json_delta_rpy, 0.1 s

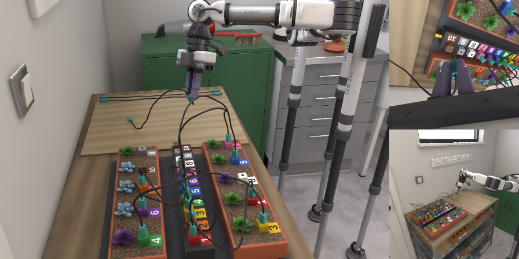R 744 180 210, 24 24 -94, -38 91 14, 11. Base. Camera 1076 1047 609, -32 -81 -48, -93 37 -1

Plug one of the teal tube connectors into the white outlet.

{"arm": {"position": {"x": 13.0, "y": 19.2, "z": -5.8}, "rotation": {"roll": 0.6, "pitch": -3.6, "yaw": 1.5}, "grip": 0.00}}
